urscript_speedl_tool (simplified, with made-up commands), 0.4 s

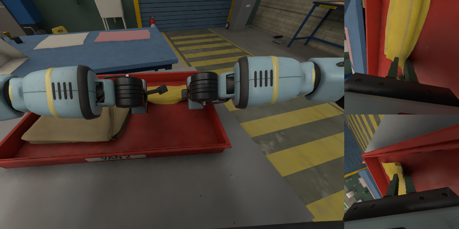R 75 346 416, -5 72 70, 6 70 -71, 17. L -116 345 395, -4 71 70, 4 70 -71, 18. Base. Head -3 48. Camera 374, 0 74 67, 100 0 0

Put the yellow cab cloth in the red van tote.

right: speedl(in_tool([0.002, 0.027, -0.043, 0.00, 0.00, 0.00]), a=5)
right: rq_move(213)
left: speedl(in_tool([0.001, 0.024, -0.039, 0.00, 0.00, 0.00]), a=5)
left: rq_move(213)
set_base([0.000, 0.000, 0.000])
set_head([0.00, 0.00])
